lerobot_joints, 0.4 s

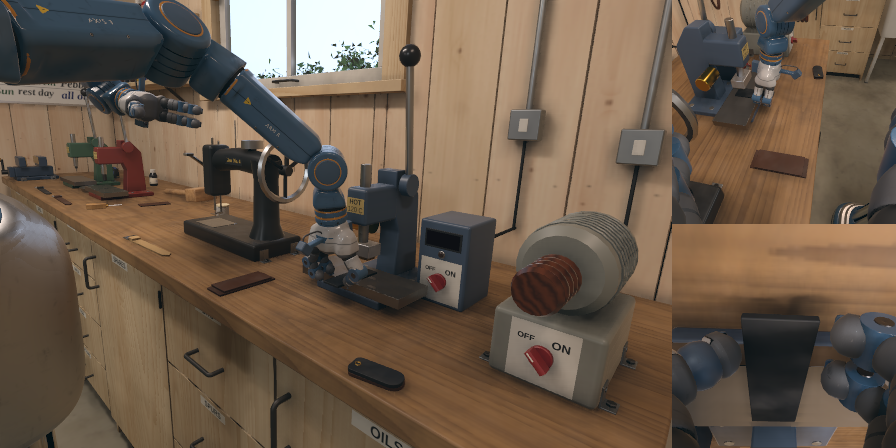R joints -28 84 -61 79 70 43 -133, 595 -178 55, 17 3 -98, 0 100 3, 44, tips 0 -34 108, 15 33 110, -15 33 110. L joints 23 28 -9 106 60 82 -51, 450 202 357, 21 -96 -20, -98 -22 3, 115, tips 0 72 116, 15 -71 117, -15 -71 117. Torso joints 340. Camera 46 -692 339, 71 67 -23, 69 -72 3
{"right_j1.pos": -27.7, "right_j2.pos": 83.9, "right_j3.pos": -61.2, "right_j4.pos": 78.7, "right_j5.pos": 69.6, "right_j6.pos": 43.3, "right_j7.pos": -133.4, "right_grip.pos": 39, "right_thumb_x.pos": 0.0, "right_thumb_y.pos": -34.1, "right_thumb_z.pos": 107.9, "right_index_x.pos": 15.0, "right_index_y.pos": 32.7, "right_index_z.pos": 109.7, "right_middle_x.pos": -15.3, "right_middle_y.pos": 32.7, "right_middle_z.pos": 109.7, "left_j1.pos": 23.1, "left_j2.pos": 28.3, "left_j3.pos": -9.1, "left_j4.pos": 106.3, "left_j5.pos": 59.8, "left_j6.pos": 82.0, "left_j7.pos": -50.9, "left_grip.pos": 100, "left_thumb_x.pos": 0.0, "left_thumb_y.pos": 72.0, "left_thumb_z.pos": 115.6, "left_index_x.pos": 15.2, "left_index_y.pos": -70.7, "left_index_z.pos": 117.3, "left_middle_x.pos": -15.2, "left_middle_y.pos": -70.7, "left_middle_z.pos": 117.3, "t1.pos": 339.7}

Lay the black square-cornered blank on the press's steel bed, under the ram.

{"right_j1.pos": -30.6, "right_j2.pos": 79.8, "right_j3.pos": -59.6, "right_j4.pos": 88.3, "right_j5.pos": 72.6, "right_j6.pos": 39.7, "right_j7.pos": -140.3, "right_grip.pos": 39, "right_thumb_x.pos": 0.0, "right_thumb_y.pos": -33.7, "right_thumb_z.pos": 107.8, "right_index_x.pos": 15.0, "right_index_y.pos": 32.5, "right_index_z.pos": 109.6, "right_middle_x.pos": -15.3, "right_middle_y.pos": 32.4, "right_middle_z.pos": 109.6, "left_j1.pos": 23.2, "left_j2.pos": 28.3, "left_j3.pos": -9.1, "left_j4.pos": 106.3, "left_j5.pos": 59.8, "left_j6.pos": 82.0, "left_j7.pos": -50.9, "left_grip.pos": 100, "left_thumb_x.pos": 0.0, "left_thumb_y.pos": 72.0, "left_thumb_z.pos": 115.6, "left_index_x.pos": 15.2, "left_index_y.pos": -70.7, "left_index_z.pos": 117.3, "left_middle_x.pos": -15.2, "left_middle_y.pos": -70.7, "left_middle_z.pos": 117.3, "t1.pos": 339.8}
